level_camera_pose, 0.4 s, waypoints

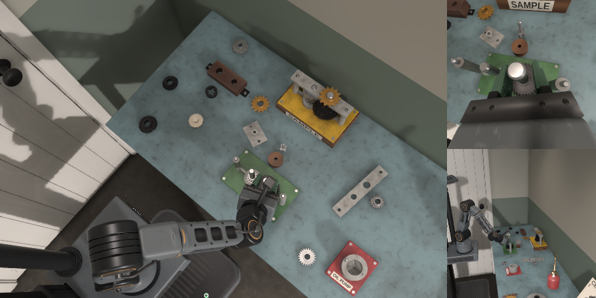R 3 1170 254, 31 57 76, 93 -2 -36, 38. Base. Camera 1251, -9 95 29, 100 10 0
R501792313531557576593498464038 B500500500

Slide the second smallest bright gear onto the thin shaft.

R501777309531557576593498464038
